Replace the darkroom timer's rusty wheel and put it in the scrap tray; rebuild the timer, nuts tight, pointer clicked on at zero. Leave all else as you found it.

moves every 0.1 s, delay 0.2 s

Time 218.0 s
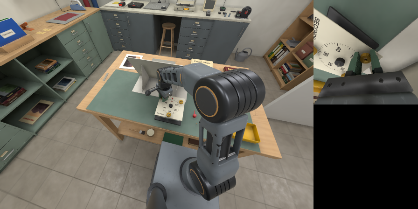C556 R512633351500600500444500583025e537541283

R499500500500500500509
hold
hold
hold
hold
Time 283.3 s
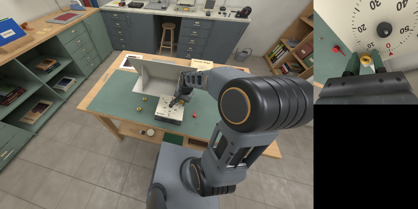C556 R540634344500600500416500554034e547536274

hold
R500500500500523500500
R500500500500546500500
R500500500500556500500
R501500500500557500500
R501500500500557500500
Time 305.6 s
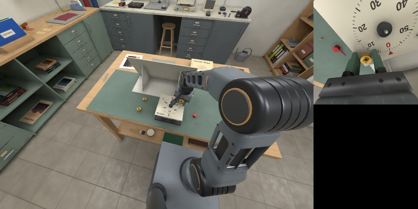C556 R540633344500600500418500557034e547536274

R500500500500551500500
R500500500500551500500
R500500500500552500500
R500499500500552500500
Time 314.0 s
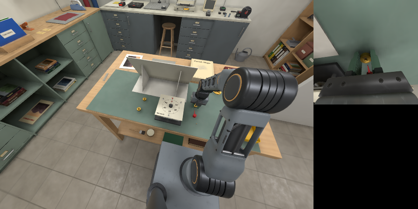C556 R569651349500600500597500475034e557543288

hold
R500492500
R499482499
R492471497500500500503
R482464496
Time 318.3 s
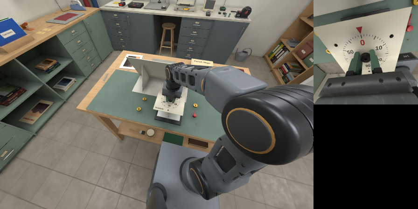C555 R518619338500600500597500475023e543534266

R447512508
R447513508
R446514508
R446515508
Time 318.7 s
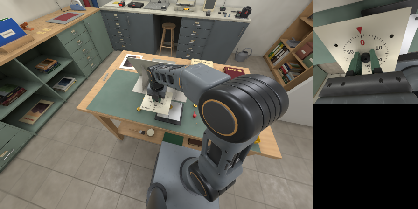C556 R496624341500600500597499475023e534538275

R447515508
R447515508
R447516508
R447517508
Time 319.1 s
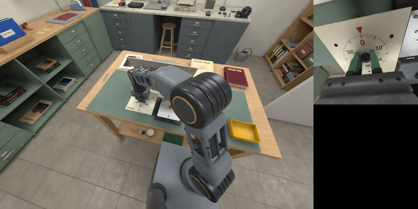C556 R473630345500600499597499475023e522546285

R447517508
R448518508
R450519508
R459519507
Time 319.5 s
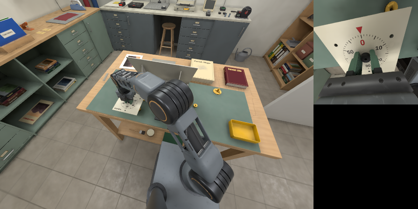C556 R451638348500600499597499475023e507560292

R469518505
R483515503501501501500
R494511502
R500505501
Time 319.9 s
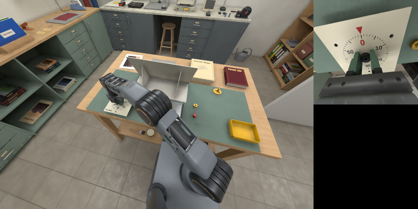C556 R437646350500600500597500474023e498574296

hold
R500500500
hold
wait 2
R500501500
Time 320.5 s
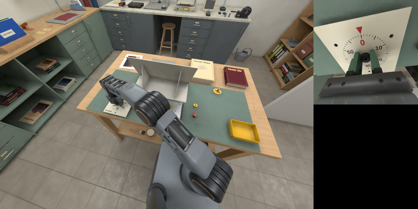C555 R437647350500600500597500474023e498575296

hold
hold
R500501500500500500500
hold
hold
R500499500
hold
hold
hold
R500500500500500500515
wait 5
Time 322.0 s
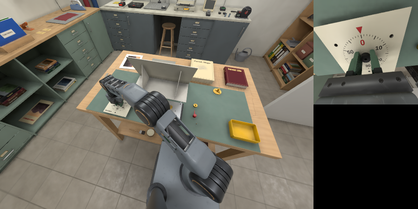C556 R437647350500600500597500474032e498575296

R500497500
R501489500
R505483500
R514484498
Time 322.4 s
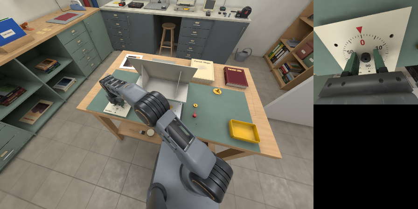C556 R437647350500600500597500474038e498574296

R526486496
R540486494
R550485493
R554486492
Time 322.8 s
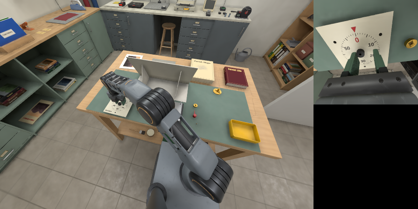C556 R445640349500600500597500474038e505563293

R554487491
R555488491
R556488492
R555489492499499499500
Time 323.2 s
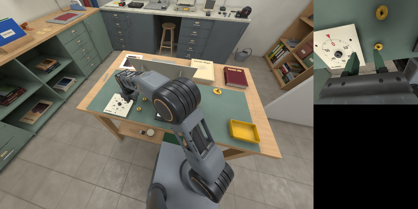C556 R467634346499600500597501474038e520548286

R555489492
R555490492
R556491492
R555492492
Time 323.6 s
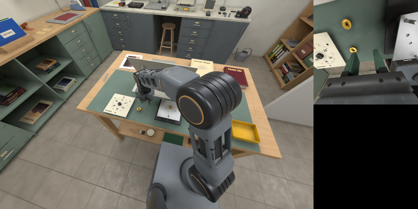C556 R491630342500600500597500475038e533539278

R553493492
R549496493
R539501494
R524509497
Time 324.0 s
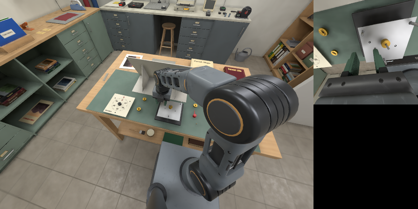C555 R514627339500600500597500475038e542535270

R512515499
R504517500
R501513500
hold
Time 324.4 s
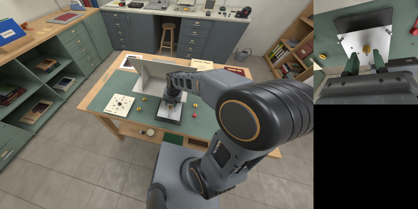C556 R523631337500600499597500475038e543535270

R500502500
R500500500
hold
hold
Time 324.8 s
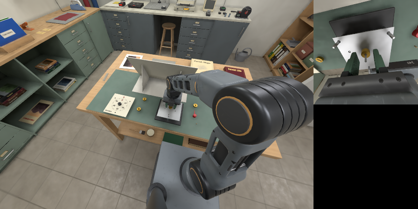C556 R523634337500600500597500475038e543535271

R500505500
R500510501
R500511500
R500508500
R500504500
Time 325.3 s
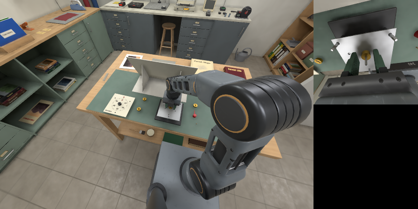C556 R523637338500600499597500475038e542536273

hold
hold
R501500499500500500462
hold
R500500500
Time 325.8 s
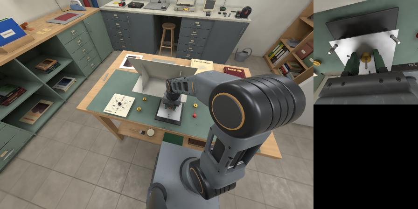C556 R523638338500600500597500475038e542536274

hold
hold
hold
hold
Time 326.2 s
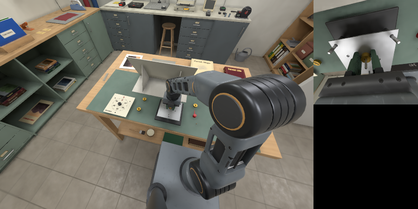C556 R523638338500600500597500475024e542536274

hold
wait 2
R500489500
R500478500
R500469500
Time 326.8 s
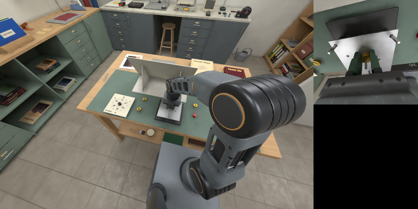C556 R523637337500600499597500475023e543536273

R501467500
R502470501
R506478500
R521490498
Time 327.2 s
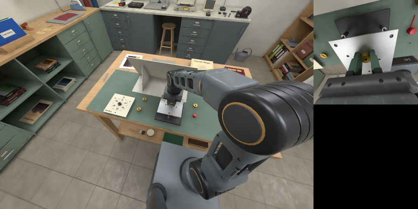C555 R523624338500600500597500475023e545534266

R537499496
R548506495
R553511495
R554514495
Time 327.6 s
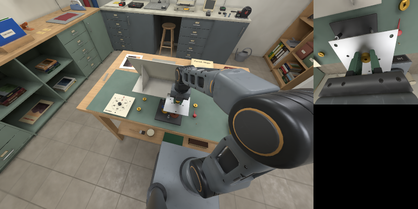C555 R537622336500600500597500475023e548533262

R554515495
R553517495
R553519495
R553520495
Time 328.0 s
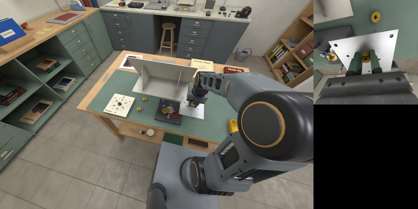C556 R560629335500600500597500475023e552533264

R553521495
R551523495
R548526495
R540527496
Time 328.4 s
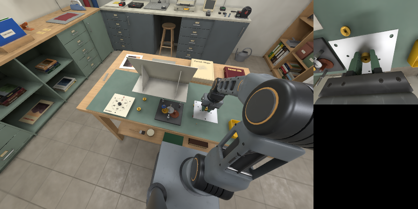C556 R582638332500600500597500475023e558535271

R529526497
R515520498
R506514500
R501507501
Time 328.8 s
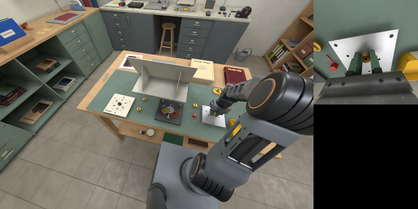C556 R595649331500600500597500475023e566539278

hold
R500500500
hold
hold
hold
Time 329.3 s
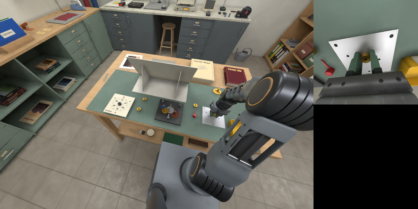C555 R595651331500600500597500475023e567540279

R500501500
hold
hold
hold
R500499500
hold
hold
hold
R500500500500500500515
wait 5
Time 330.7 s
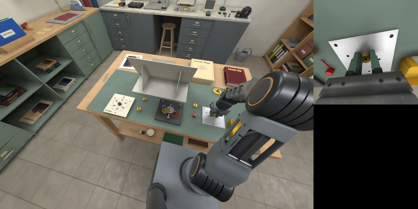C556 R595651331500600500597500475033e567540279

R500496500500500500485
R500486500
R495476501
R482470502500497500500
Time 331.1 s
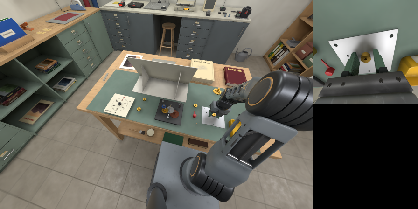C556 R595649331500600500597500475038e566539278

R469469504500495500500
R457472506500493500500
R450478507499491500500
R447484508499490501500
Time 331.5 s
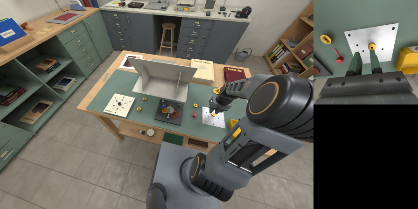C555 R586637333501600500598500479023e558535270

R446487508500490501500
R445489508500489501500
R445490507500489501500
R444492508500489501500
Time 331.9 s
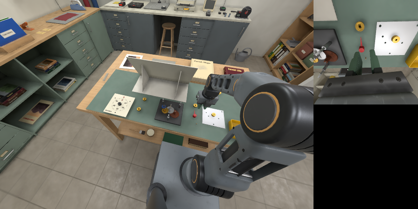C556 R563630336501600500600499494023e552534265

R444494508500489501500
R444496508500489500500
R445498508500490500500
R445499508500492501500
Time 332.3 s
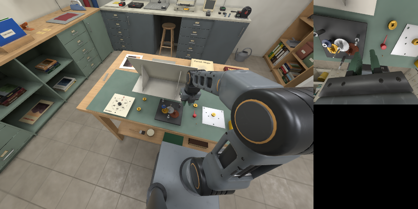C556 R540626339500600500599500510023e547534267

R450502508500493501500
R460506506500495501500
R474512504500497501500
R488521502
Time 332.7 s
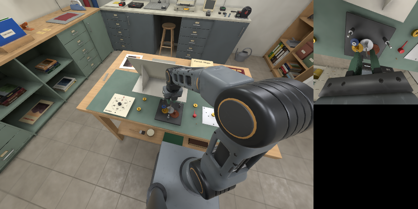C556 R518626342501600500598499522023e541536272

R496526501
R499523500
R500515500
R501507500
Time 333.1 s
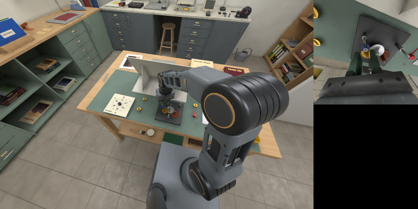C556 R513635342500600500597500523023e538538277

hold
hold
R500500500
hold
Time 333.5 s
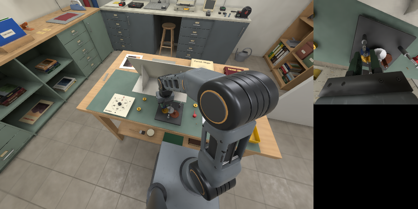C556 R513638342500600500597500523023e538538278

hold
R500505500
R500509500
R499509500
R500507500
R500504499
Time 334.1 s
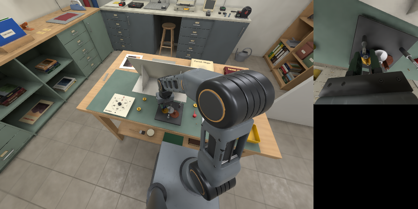C556 R513640342500600500597500523023e538539280

hold
R500500500
R500500500500500500477
hold
R500500500
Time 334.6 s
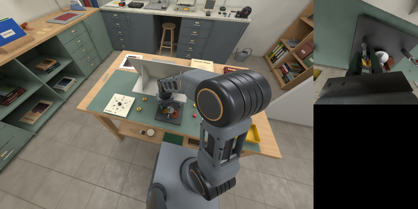C555 R513642342500600500597500523023e537539280

hold
hold
hold
hold
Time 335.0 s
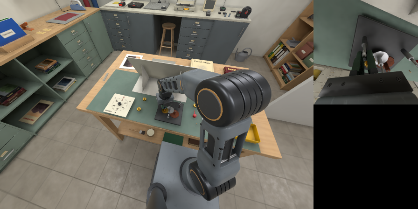C556 R513642342500600500597500523011e537539280

hold
R500489500
R500478500
R500469500
R501467500
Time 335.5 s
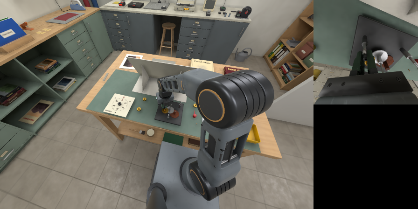C556 R513637342500600500597500523011e538538278

R503466499
R508468496
R522476489
R536487481
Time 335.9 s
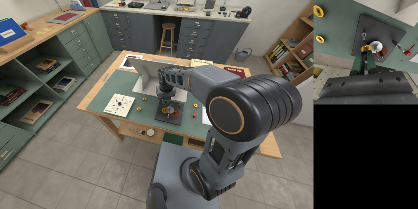C556 R514623342500600500597500524011e541535271

R545498476
R548507474
R549513474
R548517474
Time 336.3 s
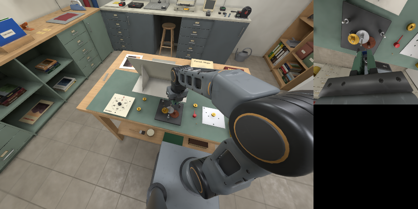C556 R532621332499600500597501523011e548532259

R547520474
R546522475
R543524477
R537525480499500499500
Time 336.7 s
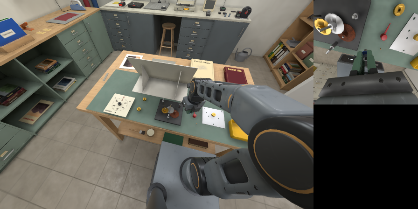C555 R552629322499600500597501523011e550532251

R526522486
R514517493
R505510497
hold
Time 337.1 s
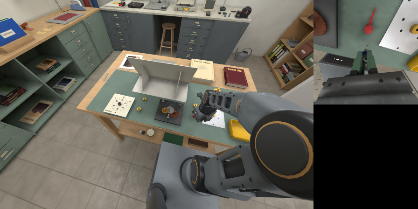C555 R563638316500600500597500523011e551532254

R501501500
hold
hold
hold
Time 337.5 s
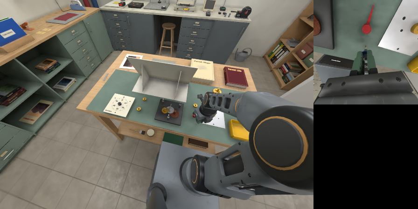C556 R564639316500600500597500523011e551532255

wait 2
R500501500
R500504500
R500505500
R500506500
R500506500
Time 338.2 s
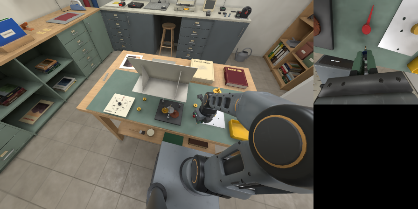C556 R564640316500600500597500523011e551532256

R500506500
R500505500
R500505500
R500505500
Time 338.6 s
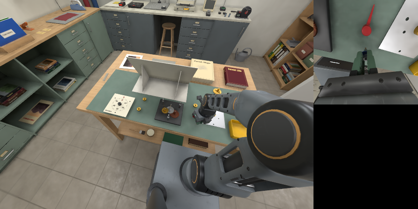C556 R564643316500600500597500523011e552532258

R500506500
R500505500
hold
hold
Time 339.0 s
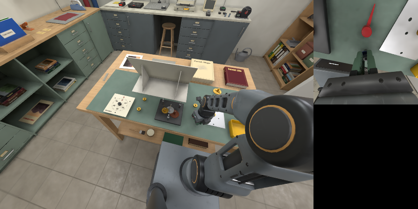C555 R564645316500600500597500523011e552533260

R500500500
hold
hold
hold
R500500500500500500512
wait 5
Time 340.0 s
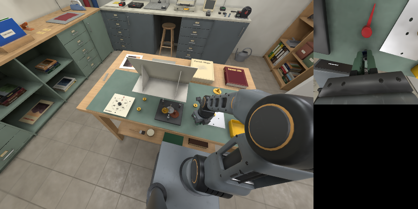C556 R564645316500600500597500523011e552533260

R500496500
R499488501
R493478503
R482471508
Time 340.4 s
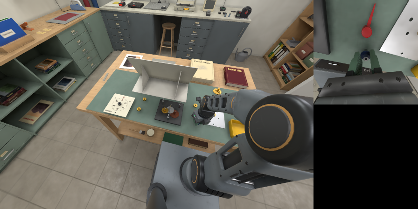C556 R564644315500600500597500523023e552532258

R470470513
R462474516
R458480518
R455486519
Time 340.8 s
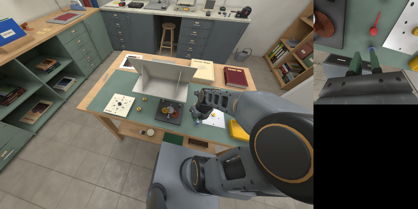C555 R554632319500600500597500523023e550532252

R453490520
R452492520
R453496519
R455500519
